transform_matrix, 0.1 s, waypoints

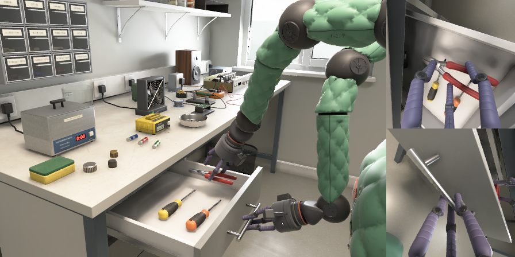R 435 50 23, 86 -1 -50, 50 0 86, 19. L 613 -79 94, 49 -10 -87, -63 -73 -28, 64. Camera 229 801 559, 45 -84 -31, -88 -48 2
right matrix: 0.007 0.502 0.865 0.435 1.000 -0.004 -0.006 0.050 0.000 0.865 -0.502 0.023; gripper: 0.019
left matrix: 0.603 -0.629 0.490 0.613 -0.681 -0.726 -0.096 -0.079 0.416 -0.276 -0.866 0.094; gripper: 0.064

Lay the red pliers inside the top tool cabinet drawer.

right matrix: 0.005 0.503 0.864 0.436 1.000 0.001 -0.006 0.052 -0.004 0.864 -0.503 0.024; gripper: 0.000
left matrix: 0.575 -0.653 0.493 0.630 -0.694 -0.708 -0.128 -0.097 0.433 -0.269 -0.860 0.032; gripper: 0.055
